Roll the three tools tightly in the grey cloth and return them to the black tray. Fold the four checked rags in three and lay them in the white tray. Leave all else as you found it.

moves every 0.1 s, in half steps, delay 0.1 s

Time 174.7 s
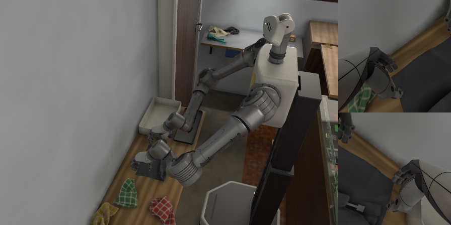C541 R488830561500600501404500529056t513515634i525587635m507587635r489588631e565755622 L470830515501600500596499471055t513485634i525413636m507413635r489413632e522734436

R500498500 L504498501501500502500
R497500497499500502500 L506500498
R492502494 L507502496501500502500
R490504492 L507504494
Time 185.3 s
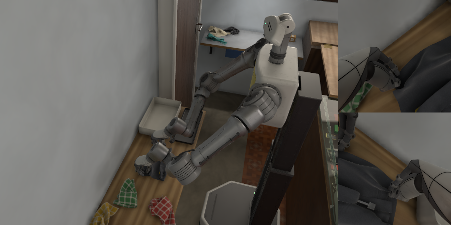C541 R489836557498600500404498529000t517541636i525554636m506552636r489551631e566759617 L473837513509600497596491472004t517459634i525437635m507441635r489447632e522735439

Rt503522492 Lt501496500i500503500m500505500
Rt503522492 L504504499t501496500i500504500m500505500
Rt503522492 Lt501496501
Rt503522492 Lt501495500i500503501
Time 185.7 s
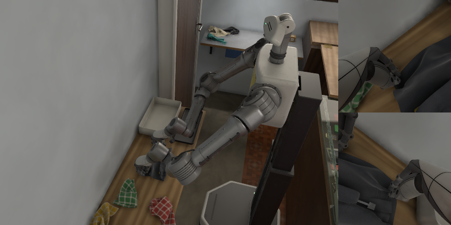C541 R489836557498600500404498529000t517541636i525554636m506552636r489551631e566759617 L473837513509600497596490472000t517456635i525442635m507447636r489449631e522735439

Rt503522492 Lt501494499i500504500
Rt503522492 Li500505499
Rt503522492 Lt501492498i500503499m499503499
Rt503522492 L504504501t501494498i500500499m500500499r500497501
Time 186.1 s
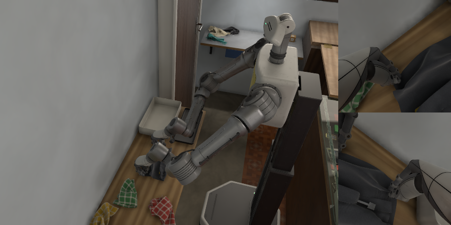C541 R489836557498600500404498529000t517541636i525554636m506552636r489551631e566759617 L473837513509600497596490472000t517456636i525445636m507448636r489449631e521735439

Rt503522492 Lt499505499i501490501m500491500r499487502
Rt503522492 L502504501t497516499i501483501m500480500r500477501
Rt503522492 L499502502t497521499i500478501m501478502r500482500
Rt503522492 L496502501501500502500i499477500m499482500r500485499e496500507
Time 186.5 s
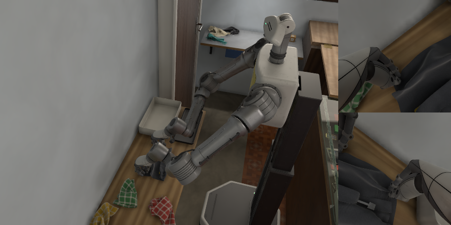C541 R489836557498600500404498529000t517541636i525554636m506552636r489551631e566759617 L473837514510600497595490472012t516465635i525438635m507436635r488431632e521735439

Rt503522492 L496504501i499480499m499483499
Rt503522492 L498504501499500502500i499486500m499486499
Rt503522492 L498504501t500502500i500490501m500489500
Rt503522492 L498504501501500502500
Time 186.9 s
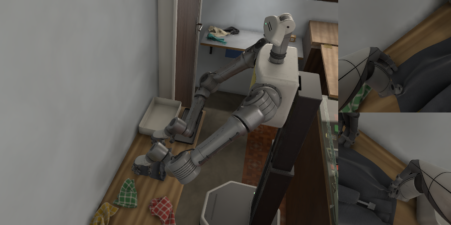C541 R489836557498600500404498529000t517541636i525554636m506552636r489551631e566759617 L472837514508600498596492472041t514476634i524419634m506418634r488421632e521735440

Rt503522492 L496504501t501493499i501497501m500498501
Rt503522492 L498504501500500500500t501487498i501503501m500503501
Rt503522492 L498504501500500500500t502482496i500507500m500506500
Rt503522492 L498504501501500502500t501485496i500507499
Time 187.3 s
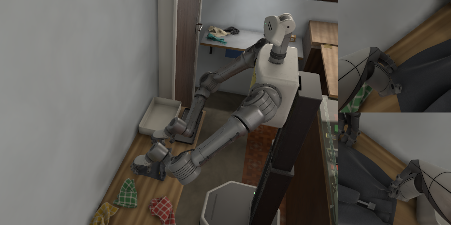C541 R489836557498600500404498529000t517541636i525554636m506552636r489551631e566759617 L470837514506600498596494472038t515470633i524418635m506415634r488421632e521736440

Rt503522492 L501504502t498513502i500500501m500500501
Rt503522492 L501502502i501499501m501502501
Rt503522492
Rt503522492 L500502500i501498501
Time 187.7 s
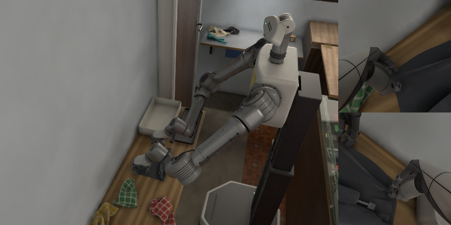C541 R489836557498600500404498529000t517541636i525554636m506552636r489551631e566759617 L470837514505600499596495472034t515472634i524423635m506420635r488421632e522736440

Rt503522492 Lt500501500i500497501m500501501
Rt503522492
Rt503522492 Li500496501
Rt503522492 Li501496501
Rt503522492 L502504501499500502500
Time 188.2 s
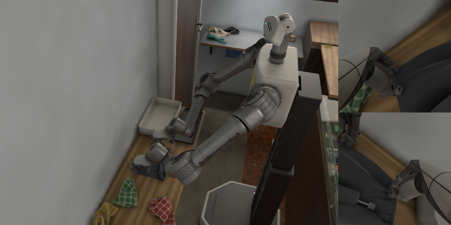C541 R489836557498600500404498529000t517541636i525554636m506552636r489551631e566759617 L469837514505600499596495472038t514477634i525423635m507422635r488421632e522736440

Rt503522492 L504504501499500504500
Rt503522492 L504506501502500506500i500496500m500499500
Rt503522492 L504506499502500508500
Rt503522492 Li500496500
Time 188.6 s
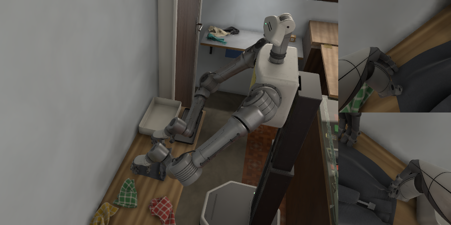C541 R489836557498600500404498529000t517541636i525554636m506552636r489551631e566759617 L469837515501600499596498472038t514477634i525422636m507422635r488421632e523738439

Rt503522492 L504504499501500502500m499498501
Rt503522492
Rt503522492
Rt503522492 Li500501500m500499500
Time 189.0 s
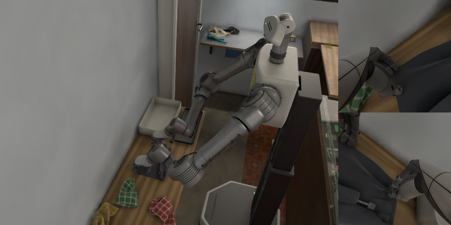C541 R489836557498600500404498529000t517541636i525554636m506552636r489551631e566759617 L469837514499600500596501472040t514477634i525419635m506422636r488421632e524739438

Rt503522492 Lt500497500i500503500m501504500r500504500
Rt503522492 L506504500t501496500i500505500m501505500r500506500
Rt503522492 Li500505500m500505500
Rt503522492 L508504498t501496500i500505500m500505500r500506500
Rt503522492 L510504497499500498500t501496500i500505500m500505500r500506500
